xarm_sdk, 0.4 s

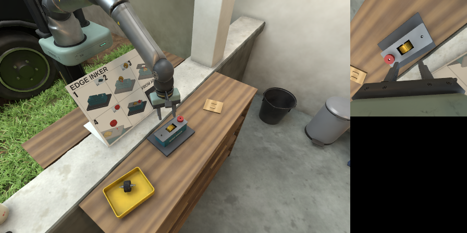R 716 -35 105, 4 0 -100, -60 -80 -2, 50. Base. Camera 1079 -460 732, -40 53 -75, 80 60 0
arm.set_servo_cartesian([716.4, -35.5, 105.1, -178.6, -2.2, -36.8])
arm.set_gripper_position(390)
base.move(0.0, 0.0, 0.0)

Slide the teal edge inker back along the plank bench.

arm.set_servo_cartesian([705.7, -46.2, 104.2, -180.0, -3.0, -9.6])
